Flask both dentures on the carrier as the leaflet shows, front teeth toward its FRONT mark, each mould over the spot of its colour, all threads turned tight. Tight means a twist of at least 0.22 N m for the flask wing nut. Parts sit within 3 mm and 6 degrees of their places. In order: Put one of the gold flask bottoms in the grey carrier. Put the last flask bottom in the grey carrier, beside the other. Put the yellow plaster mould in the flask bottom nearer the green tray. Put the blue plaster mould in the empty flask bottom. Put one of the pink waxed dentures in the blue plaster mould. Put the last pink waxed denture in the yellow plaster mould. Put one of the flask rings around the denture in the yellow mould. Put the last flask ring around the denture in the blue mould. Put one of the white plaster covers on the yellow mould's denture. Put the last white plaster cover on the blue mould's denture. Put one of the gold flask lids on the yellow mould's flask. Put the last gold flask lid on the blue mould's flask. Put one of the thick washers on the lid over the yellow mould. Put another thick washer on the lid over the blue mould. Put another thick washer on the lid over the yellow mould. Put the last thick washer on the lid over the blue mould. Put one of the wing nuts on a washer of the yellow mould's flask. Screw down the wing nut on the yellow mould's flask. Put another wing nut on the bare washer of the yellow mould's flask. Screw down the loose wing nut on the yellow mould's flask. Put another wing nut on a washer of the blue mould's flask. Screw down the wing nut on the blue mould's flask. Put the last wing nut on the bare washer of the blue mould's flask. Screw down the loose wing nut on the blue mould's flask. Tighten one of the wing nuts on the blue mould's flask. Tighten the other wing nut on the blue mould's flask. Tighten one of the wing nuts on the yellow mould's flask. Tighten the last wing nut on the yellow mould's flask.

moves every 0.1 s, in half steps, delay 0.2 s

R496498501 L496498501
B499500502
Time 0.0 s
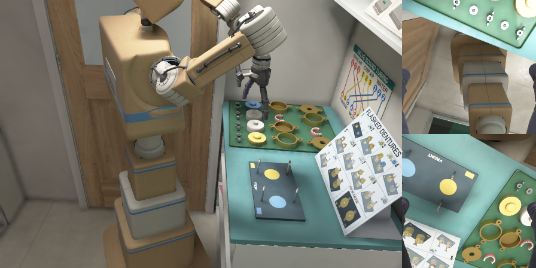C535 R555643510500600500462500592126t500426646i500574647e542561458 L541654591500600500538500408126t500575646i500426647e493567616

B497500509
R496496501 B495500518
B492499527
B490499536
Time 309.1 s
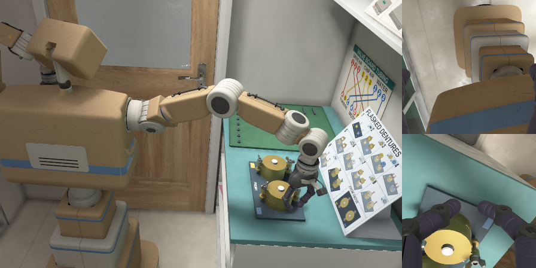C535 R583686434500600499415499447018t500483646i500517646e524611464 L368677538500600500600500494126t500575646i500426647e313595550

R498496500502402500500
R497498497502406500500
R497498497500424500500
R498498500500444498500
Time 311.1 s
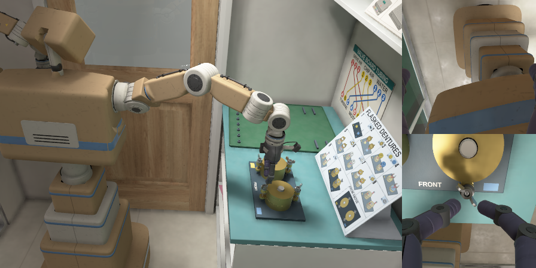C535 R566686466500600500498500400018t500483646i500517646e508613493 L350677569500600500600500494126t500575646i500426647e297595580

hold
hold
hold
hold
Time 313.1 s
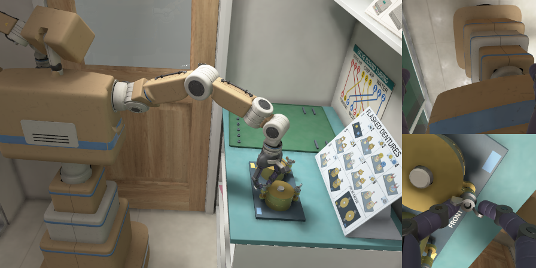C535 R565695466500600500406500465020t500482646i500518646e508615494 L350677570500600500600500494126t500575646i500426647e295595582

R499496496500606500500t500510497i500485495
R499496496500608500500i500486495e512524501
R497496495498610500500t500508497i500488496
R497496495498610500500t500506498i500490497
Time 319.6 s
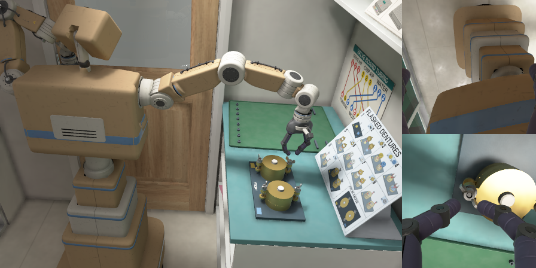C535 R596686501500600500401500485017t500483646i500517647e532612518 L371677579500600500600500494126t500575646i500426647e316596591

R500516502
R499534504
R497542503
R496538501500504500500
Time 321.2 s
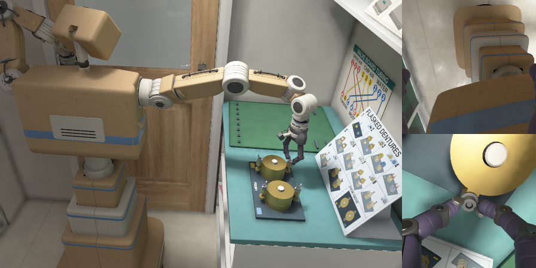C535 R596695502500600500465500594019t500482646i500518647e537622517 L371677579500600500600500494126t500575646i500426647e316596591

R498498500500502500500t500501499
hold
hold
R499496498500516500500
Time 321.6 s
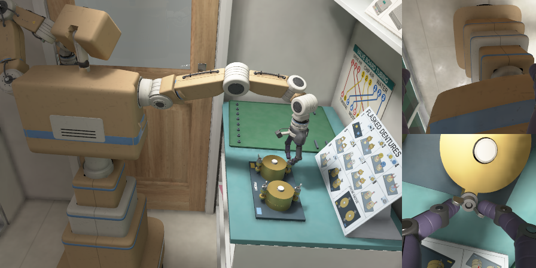C535 R596695502500600500478500598019t500482646i500517646e537623518 L371677579500600500600500494126t500575646i500426647e316596591

R498496500500528500500
R498496500500522498500t500503499i500496499
R499498498500510498500t500506498i500491497
Rt500510497i500486495
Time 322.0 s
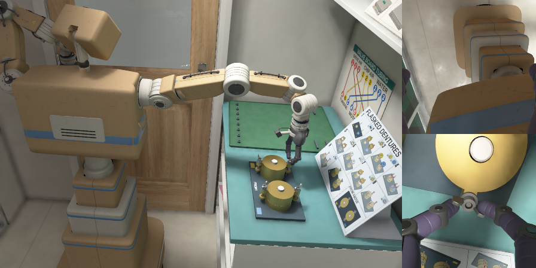C535 R596695502499600500488500599019t500481646i500517646e538623518 L371677579500600500600500494126t500575646i500426647e316596591

R499496498
R498496500500504500500i500487495
R499496498500516500500t500507497i500489496
R499496498500528500500t500506498i500492497
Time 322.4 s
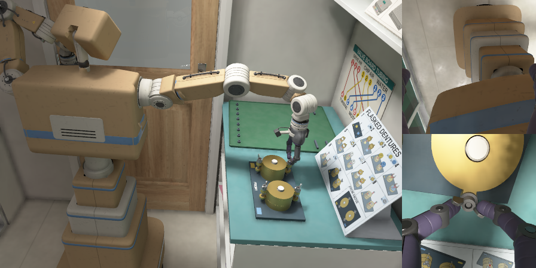C535 R596695502500600500492500600017t500483646i500516646e538624518 L371677579500600500600500494126t500575646i500426647e316596591

R499496498500522500500t500505498i500493498
Rt500505499i500494498
hold
Rt500505499i500494498
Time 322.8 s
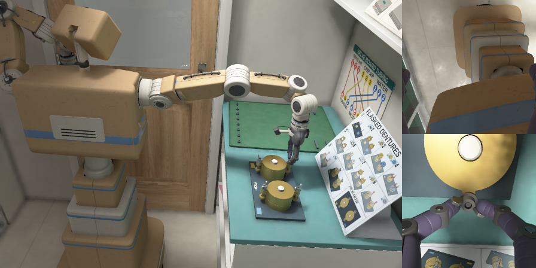C535 R596695502500600500505500600017t500482646i500516646e539625519 L371677579500600500600500494126t500575646i500426647e316596591

R499498498500504498500t500504499i500495499
R499498498500518498500t500503499i500496499
R499496498500530500500i500497499
R498498500500524500500t500502499i500497499
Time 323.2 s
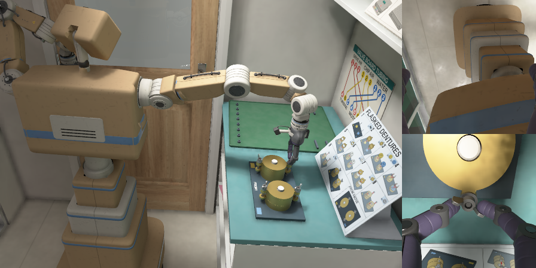C535 R596695502500600500507500600018t500482646i500517647e539625519 L371677579500600500600500494126t500575646i500426647e316596591

Ri500498499
hold
Rt500504499i500497499
R499498498500504500500t500505498i500494498
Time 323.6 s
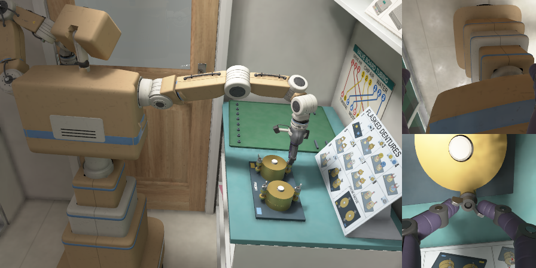C535 R596695502500600500519500598019t500481646i500517647e539626519 L371677579500600500600500494126t500575646i500426647e317596591

R499496498500518500500t500506498i500493498
R497496497500528500500
R497498497500524500500t500506498i500492497
hold
Ri500493498
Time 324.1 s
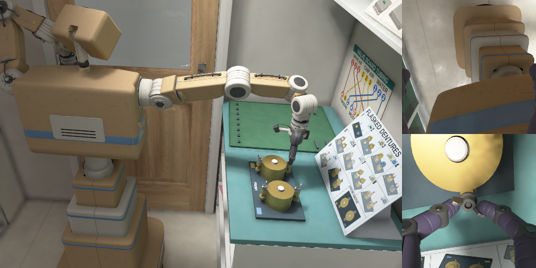C535 R596695502500600500531500595018t500482646i500517646e540627520 L371677579500600500600500494126t500575646i500426647e316596591

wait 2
R498496500
R498496500500510500500
R498496500500526500500
R497498497500528498500
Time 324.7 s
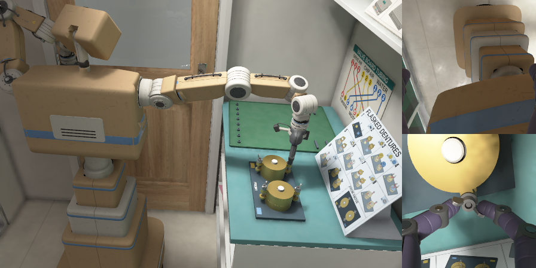C535 R596695502500600500532500595018t500482646i500517647e540627520 L371677579500600500600500494126t500575646i500426647e316596591

R497498497500518498500t500505499i500494498
hold
hold
Ri500495498
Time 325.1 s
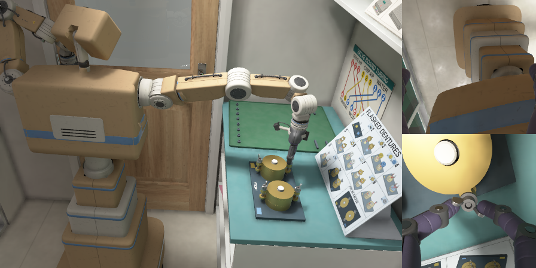C535 R596695502500600500545500589019t500482646i500517647e540629521 L371677579500600500600500494126t500575646i500426647e316596591

Rt500504499i500496499
R498498500500506500500t500503499i500497499
R498498500500520500500
R498498500500530500500t500502499i500497499
R498498500500522500500
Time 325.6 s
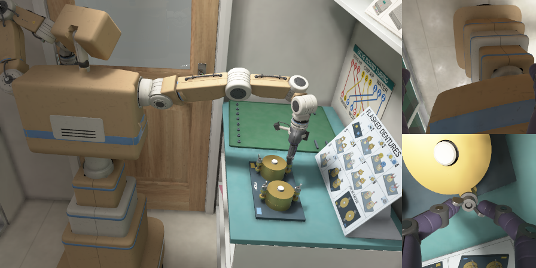C535 R596695502500600500547500588019t500481646i500517647e540629521 L371677579500600500600500494126t500575646i500426647e316596591

Rt500503499
Rt500505498i500494498
Rt500507498i500492497
R497496497500508500500t500508498i500491497
R497496497500520500500i500490497
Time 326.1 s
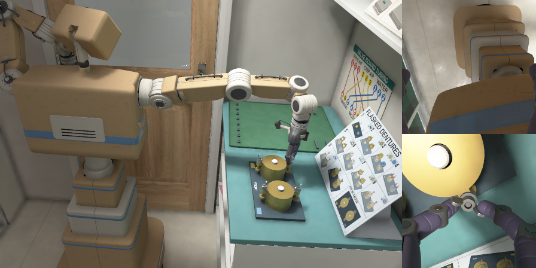C535 R596695502500600500557500582019t500481646i500517646e541630522 L371677579500600500600500494126t500575646i500426647e316596591

R496496499500530498500t500508497
R498498500500524498500t500507498i500491497
Rt500506498i500493498
Rt500505498i500495498
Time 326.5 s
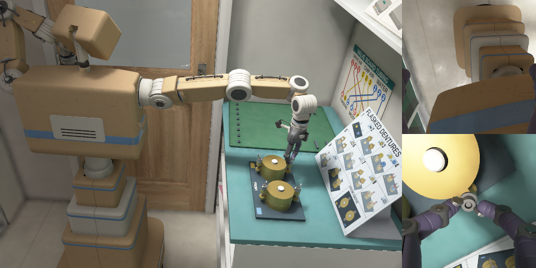C535 R596695502500600500566500575019t500481646i500517647e541631522 L371677579500600500600500494126t500575646i500426647e316596591

Rt500504499i500496499
R496498499500508500500t500503499i500497499
R497496497500518500500t500504499i500496499
R497498497500528500500
R496498499500522500500
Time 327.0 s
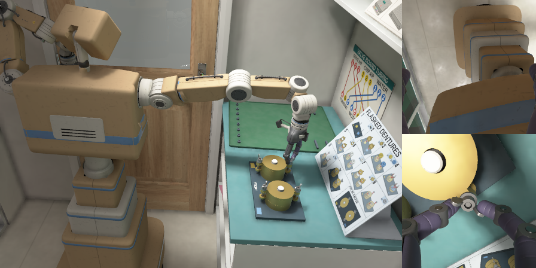C535 R596695502500600500568500573020t500481646i500517647e541631522 L371677579500600500600500494126t500575646i500426647e316596591

hold
hold
hold
Ri500496499
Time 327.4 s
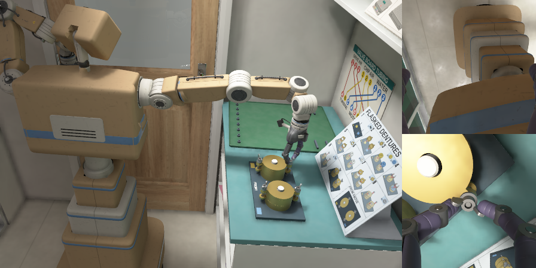C535 R596695502500600500576500565020t500481646i500517647e541632523 L371677579500600500600500494126t500575646i500426647e316596591

R496498499500508500500
R496498499500520500500
R496498499500528498500
hold
R496498499500510500500
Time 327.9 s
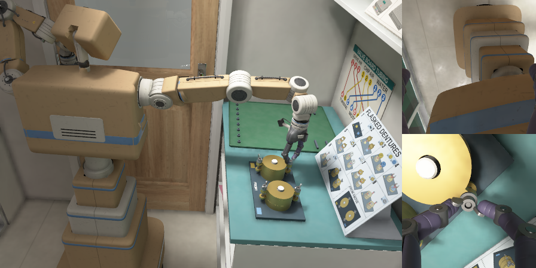C535 R596695502500600500580501560020t500481646i500517647e541632523 L371677579500600500600500494126t500575646i500426647e316596591

Ri500497499
hold
R496498499500510500500t500503499
R496498499500522500500t500504499i500496499
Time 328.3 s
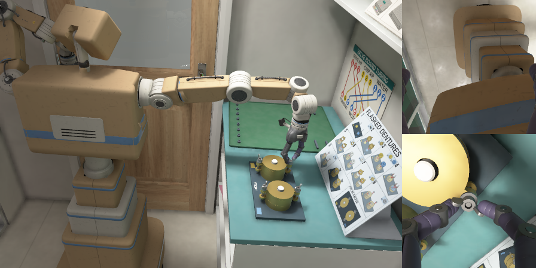C535 R596695502500600500582500557020t500481646i500518647e542633523 L371677579500600500600500494126t500575646i500426647e316596591

R496498499500528498500i500495499
R496498499500520498500t500505498i500495498
hold
Rt500504499
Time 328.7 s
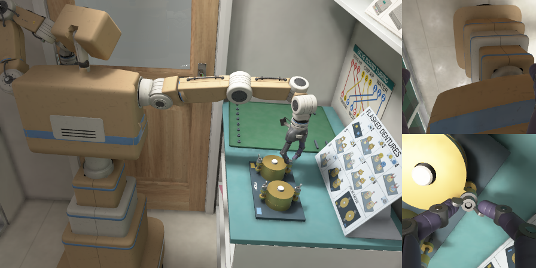C535 R596695502500600500588500547020t500481647i500518647e542633523 L371677579500600500600500494126t500575646i500426647e316596591

Rt500505498i500494498
Rt500509497i500489496
Rt500510497i500487496
R498496500500510500500t500511496i500486495
R498496500500522500500
R496498499500526500500t500510497i500488496
Rt500509497i500489496
